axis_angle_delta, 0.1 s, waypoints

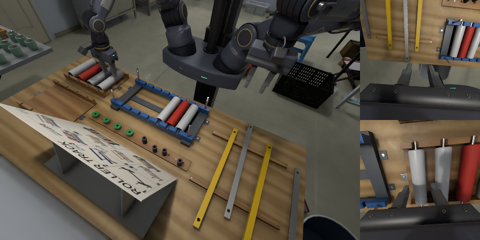R 438 -328 873, 0 0 -100, 3 -100 0, 50. L 406 296 1060, 0 0 -100, 2 -100 0, 36. Camera 878 279 1372, -57 -27 -77, -50 86 7

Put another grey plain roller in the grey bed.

right position: 0.0 0.0 -2.0; rotation: 0.90 0.44 0.02 0.4
left position: 0.0 0.0 0.0
